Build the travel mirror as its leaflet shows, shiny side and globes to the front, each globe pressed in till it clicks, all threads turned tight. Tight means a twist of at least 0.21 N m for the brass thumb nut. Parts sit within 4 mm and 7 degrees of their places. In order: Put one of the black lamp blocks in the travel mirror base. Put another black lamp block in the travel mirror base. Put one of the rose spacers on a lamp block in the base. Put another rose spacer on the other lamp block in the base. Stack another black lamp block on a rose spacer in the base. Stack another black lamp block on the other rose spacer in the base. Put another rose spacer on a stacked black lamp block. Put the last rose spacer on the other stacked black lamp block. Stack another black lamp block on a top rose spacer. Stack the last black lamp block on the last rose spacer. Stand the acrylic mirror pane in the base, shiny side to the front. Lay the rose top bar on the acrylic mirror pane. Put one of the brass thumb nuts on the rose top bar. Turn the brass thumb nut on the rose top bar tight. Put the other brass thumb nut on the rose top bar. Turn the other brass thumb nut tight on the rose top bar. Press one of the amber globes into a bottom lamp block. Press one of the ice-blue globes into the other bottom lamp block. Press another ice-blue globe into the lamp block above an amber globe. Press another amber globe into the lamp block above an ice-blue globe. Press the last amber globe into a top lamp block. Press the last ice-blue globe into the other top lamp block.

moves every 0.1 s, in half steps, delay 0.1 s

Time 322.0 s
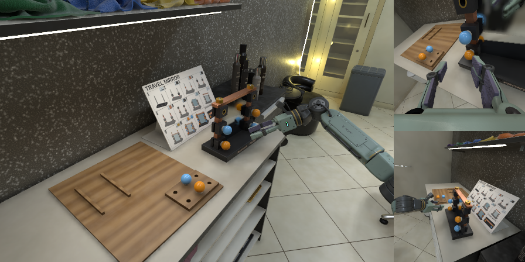C530 R556619457412547499515530594054e643613376

R458500449482484471500
R458500450482488469500
R455500452485490468500e461442517
R454500453488492467500e454442518
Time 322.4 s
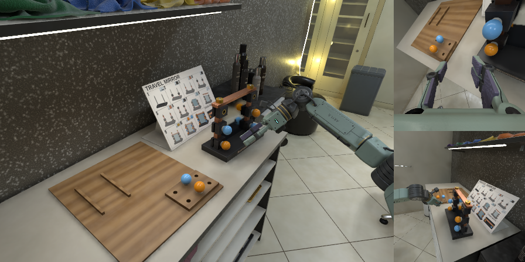C530 R547619445425564482512541591054e635603380

R454500453488494465500e448450516
R453500455489496463500
R452500459491498464500
R451500461493500463500
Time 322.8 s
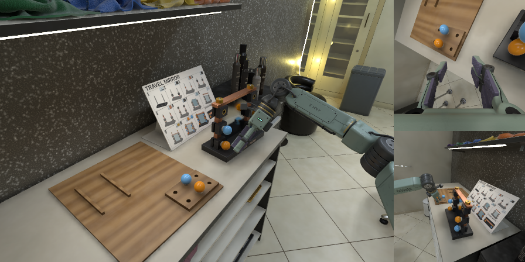C530 R537619435445579472520545587054e624592383

R451500461495502464500
R447498459498504462500
R450500463500506463500
R448498464502506464500
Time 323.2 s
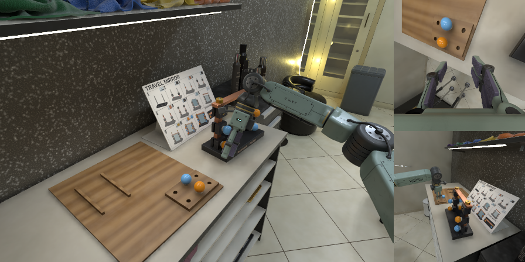C530 R526619427469590469533541585054e609582385

R445500465506508464500
R444500467508510464500
R444498467508512464500
R445498471511514468500
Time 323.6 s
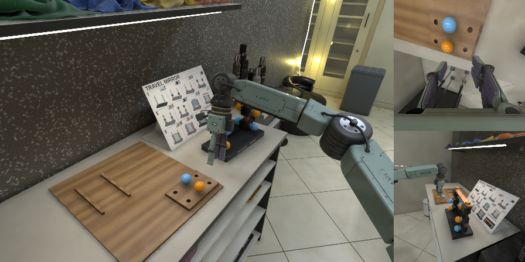C530 R514619419493596473548527583054e590576383

R443502470513514468500
R451516472512512470500
R461532473512510477500
R480538481508508486500
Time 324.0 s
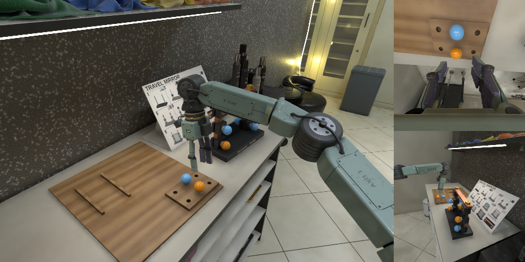C530 R502620412514597481561507579054e570574377

R497534490
R503522497
R503508499500500500500
hold
